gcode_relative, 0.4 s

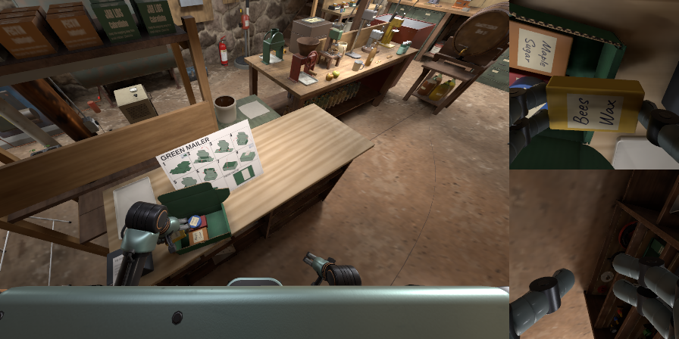R 234 -247 814, 29 3 -96, 60 77 21, 30, tips 0 -24 146, 12 23 147, -12 23 147. L 307 297 976, 10 13 -99, -54 84 6, 65, tips 0 41 145, 12 -40 146, -12 -41 146. Base. Head 0 53. Camera 124 0 1619, 60 0 -80, 0 -100 0

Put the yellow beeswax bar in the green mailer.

T1 G91 G1 X0.2 Y-0.9 Z-0.3
T2 G91 G1 X17.3 Y-53.6 Z-17.1 A-2.6 B-0.8 C-10.8 S49.6
